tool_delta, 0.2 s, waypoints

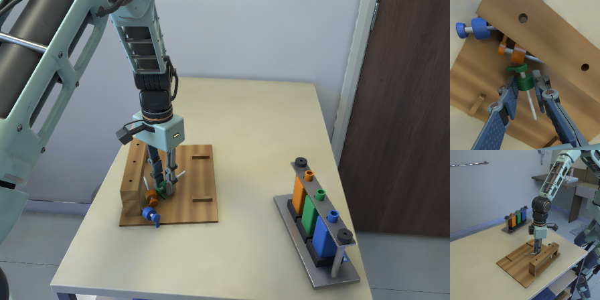R -132 589 703, 1 100 1, -82 0 57, 25. Base. Camera 623, 1 57 82, 100 -2 0

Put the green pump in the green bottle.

R496498486501500499490 B500500500
